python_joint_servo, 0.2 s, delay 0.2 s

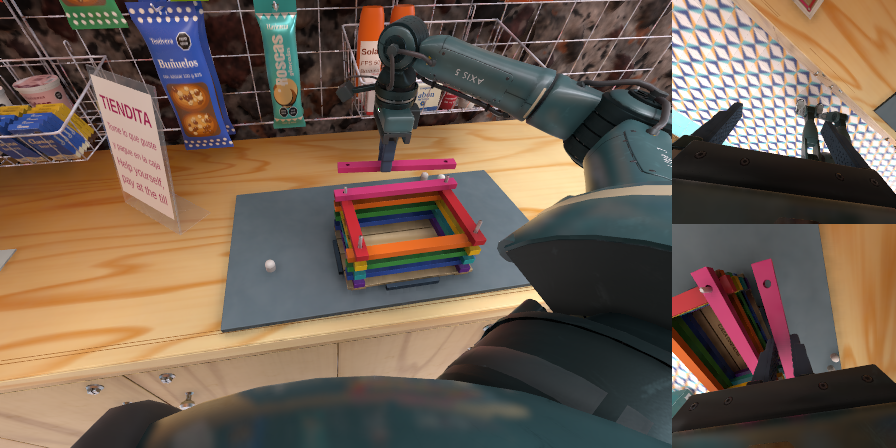R joints 77 69 -67 96 -94 100 -34, 455 -402 146, 2 0 -100, 86 -51 2, 19. L joints -18 128 27 86 125 -96 13, 420 419 337, 0 0 -100, 0 -100 0, 110. Torso joints 398. Base. Head -34 46. Camera 96 -45 474, 58 -39 -71, -56 -83 0
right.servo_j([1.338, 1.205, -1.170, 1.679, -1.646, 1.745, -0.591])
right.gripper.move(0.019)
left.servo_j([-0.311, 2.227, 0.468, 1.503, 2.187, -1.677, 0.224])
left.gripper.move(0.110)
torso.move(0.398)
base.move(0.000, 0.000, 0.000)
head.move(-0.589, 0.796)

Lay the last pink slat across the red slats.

right.servo_j([1.359, 1.354, -1.096, 2.077, -1.487, 1.822, -0.376])
right.gripper.move(0.000)
